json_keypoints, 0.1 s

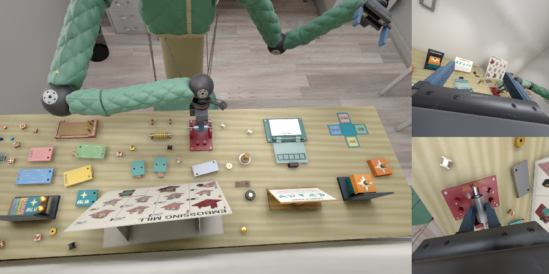R 588 89 881, 26 0 -97, 97 0 26, 24. L 408 668 1196, 89 -45 -7, -41 -85 33, 110. Base. Camera 1026 57 1722, -42 5 -91, 5 100 4
{"right": {"points": [556.2, 88.8, 997.1, 566.2, 88.6, 875.5, 609.0, 88.6, 887.1]}, "left": {"points": [300.9, 722.1, 1205.0, 381.0, 612.4, 1218.1, 434.0, 722.9, 1174.8]}, "base": [0.0, 0.0, 0.000]}

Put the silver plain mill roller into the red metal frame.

{"right": {"points": [556.1, 88.8, 993.3, 571.9, 88.5, 873.3, 603.3, 88.5, 881.8]}}
